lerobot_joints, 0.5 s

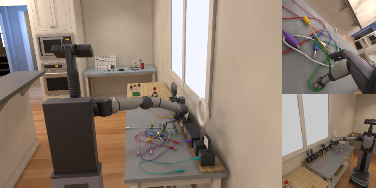R joints 87 60 -41 29 -109 96 39, 301 -596 826, 0 0 -100, 54 84 0, 81, tips 13 -12 103, 18 89 104, 4 89 105, -11 90 102. Torso joints 750. Base. Camera -1206 -336 1582, 96 -3 -29, -5 -100 -4
{"j1.pos": 87.2, "j2.pos": 59.9, "j3.pos": -40.6, "j4.pos": 28.7, "j5.pos": -108.7, "j6.pos": 96.3, "j7.pos": 38.8, "grip.pos": 100, "thumb_x.pos": 12.9, "thumb_y.pos": -11.9, "thumb_z.pos": 102.6, "index_x.pos": 17.8, "index_y.pos": 88.8, "index_z.pos": 104.4, "middle_x.pos": 3.7, "middle_y.pos": 88.9, "middle_z.pos": 105.3, "ring_x.pos": -10.7, "ring_y.pos": 90.1, "ring_z.pos": 102.3, "t1.pos": 749.6, "forward.pos": 0.0, "left.pos": 0.0, "turn_left.pos": 0.0}

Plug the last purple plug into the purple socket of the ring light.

{"j1.pos": 107.2, "j2.pos": 53.5, "j3.pos": -57.8, "j4.pos": 43.1, "j5.pos": -113.2, "j6.pos": 100.2, "j7.pos": 31.7, "grip.pos": 62, "thumb_x.pos": 13.1, "thumb_y.pos": 7.4, "thumb_z.pos": 104.8, "index_x.pos": 17.7, "index_y.pos": 71.7, "index_z.pos": 105.7, "middle_x.pos": 3.7, "middle_y.pos": 71.6, "middle_z.pos": 105.4, "ring_x.pos": -10.7, "ring_y.pos": 70.5, "ring_z.pos": 102.3, "t1.pos": 749.6, "forward.pos": 0.0, "left.pos": 0.1, "turn_left.pos": 0.0}
